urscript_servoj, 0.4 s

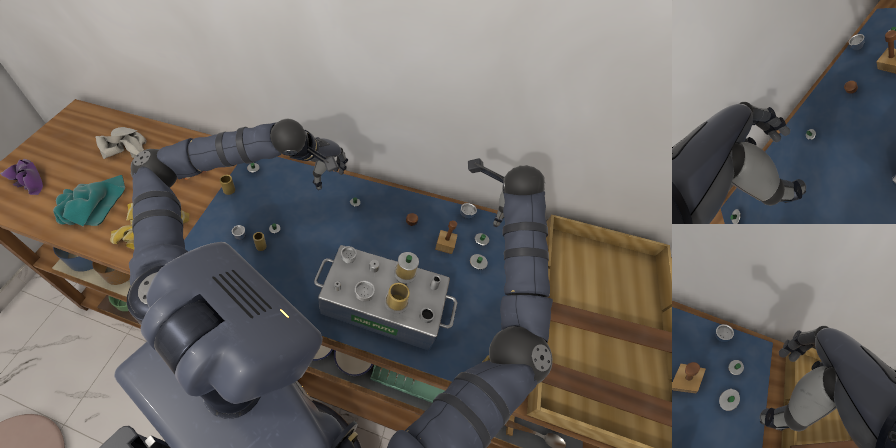R joints 83 13 -57 54 46 -78 30, 751 -111 259, 0 0 -100, 100 5 0, 72, tips 15 3 124, 24 88 125, 6 92 125, -10 40 66, -21 39 59. L joints 89 63 -74 112 67 -80 48, 552 278 270, 0 1 -100, -100 1 0, 59, tips 15 -9 124, 24 -84 125, 6 -84 125, -10 -40 66, -21 -39 59. Torso joints 706. Base. Camera 33 -200 1029, 44 39 -81, 65 -76 -1
servoj([1.4469, 0.2275, -1.0026, 0.9409, 0.8079, -1.3579, 0.5235]) # right
rq_move(65) # right
set_thumb([0.015, 0.003, 0.124]) # right
set_index([0.024, 0.088, 0.125]) # right
set_middle([0.006, 0.092, 0.125]) # right
set_ring([-0.010, 0.040, 0.066]) # right
set_little([-0.021, 0.039, 0.059]) # right
servoj([1.5460, 1.0929, -1.2849, 1.9548, 1.1725, -1.3929, 0.8452]) # left
rq_move(97) # left
set_thumb([0.015, -0.009, 0.124]) # left
set_index([0.024, -0.084, 0.125]) # left
set_middle([0.006, -0.084, 0.125]) # left
set_ring([-0.010, -0.040, 0.066]) # left
set_little([-0.021, -0.039, 0.059]) # left
set_torso([0.706])
set_base([0.000, 0.000, 0.0000])

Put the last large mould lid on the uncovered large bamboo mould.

servoj([1.3068, 0.2529, -1.0518, 0.9725, 0.7576, -1.2244, 0.5735]) # right
rq_move(158) # right
set_thumb([0.015, 0.021, 0.124]) # right
set_index([0.024, 0.068, 0.125]) # right
set_middle([0.006, 0.072, 0.125]) # right
set_little([-0.021, 0.040, 0.059]) # right
servoj([1.5428, 1.0939, -1.2864, 1.9564, 1.1696, -1.3898, 0.8467]) # left
rq_move(96) # left
set_torso([0.707])
set_base([0.000, 0.000, -0.0001])
